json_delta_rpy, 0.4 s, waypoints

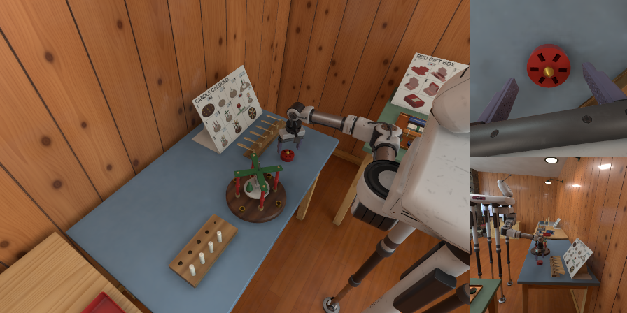R 646 -383 61, 0 0 -100, 61 79 0, 90. Base. Camera 310 548 990, 40 -57 -72, -82 -58 0

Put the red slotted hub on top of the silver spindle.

{"arm": {"position": {"x": -0.2, "y": -0.2, "z": -45.7}}, "base": {"forward": -0.1, "left": 0.0, "turn_left": 0.0}}
